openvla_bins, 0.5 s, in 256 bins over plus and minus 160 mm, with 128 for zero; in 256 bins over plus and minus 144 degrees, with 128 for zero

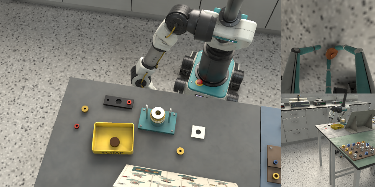R 210 347 2137, 14 62 77, -57 -58 58, 56, tips 0 -36 200, 28 18 198, -28 19 198. Base. Camera 2065, -1 -49 -87

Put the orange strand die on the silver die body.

132 130 122 128 128 128 76 128 128 128 130 128 129 125 127 129 128 128 128
